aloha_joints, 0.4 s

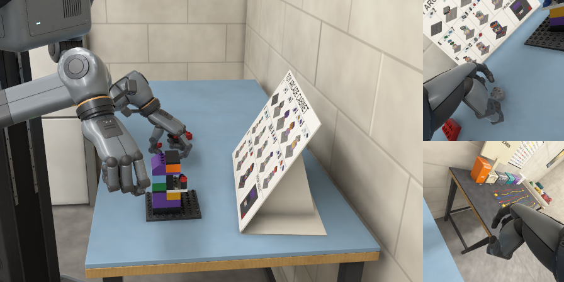R joints 0 34 -13 120 5 -86 55, 517 -331 193, 1 1 -100, 86 -52 0, 7, tips 17 29 107, 25 63 109, 6 43 74, -13 40 67. L joints -34 14 -36 117 -37 -57 55, 345 156 25, 0 1 -100, -97 -26 -1, 31, tips 17 -14 109, 27 -79 110, 6 -44 75, -13 -40 67. Torso joints 794. Base. Camera 954 -977 617, -36 85 -39, 92 40 2
[-0.587, 0.238, -0.632, 2.034, -0.647, -0.991, 0.962, 0.33, 0.017, -0.014, 0.109, 0.027, -0.079, 0.110, 0.006, -0.044, 0.075, -0.013, -0.040, 0.067, 0.000, 0.600, -0.222, 2.099, 0.081, -1.509, 0.959, 0.08, 0.017, 0.029, 0.107, 0.025, 0.063, 0.109, 0.006, 0.043, 0.074, -0.013, 0.040, 0.067, 0.794, 0.000, 0.000, 0.000]

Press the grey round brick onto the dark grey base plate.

[-0.577, 0.229, -0.627, 1.981, -0.664, -0.965, 0.984, 0.33, 0.017, -0.014, 0.110, 0.027, -0.079, 0.110, 0.006, -0.044, 0.075, -0.013, -0.040, 0.067, 0.000, 0.600, -0.222, 2.099, 0.081, -1.509, 0.959, 0.08, 0.017, 0.029, 0.107, 0.026, 0.063, 0.109, 0.006, 0.043, 0.075, -0.013, 0.040, 0.067, 0.794, 0.000, 0.000, 0.000]
